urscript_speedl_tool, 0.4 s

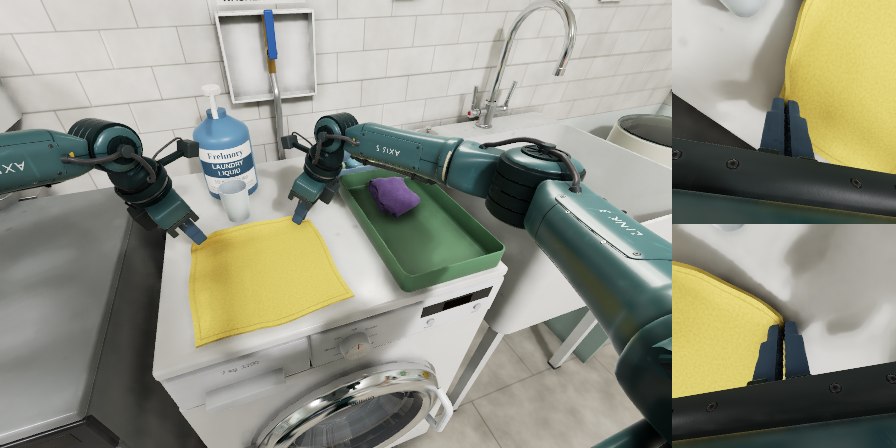R -77 410 532, -38 92 9, 37 7 92, 5. L -247 370 426, 19 94 27, 69 7 -72, 3. Base. Head -20 39. Camera 1277, 0 63 78, 100 0 0

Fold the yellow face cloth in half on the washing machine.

speedl(in_tool([0.000, -0.004, -0.009, 0.01, -0.01, -0.02]), a=5) # right
rq_move(251) # right
speedl(in_tool([0.000, 0.004, -0.005, 0.00, -0.01, 0.01]), a=5) # left
rq_move(251) # left
set_base([0.000, 0.000, 0.000])
set_head([0.00, 0.00])
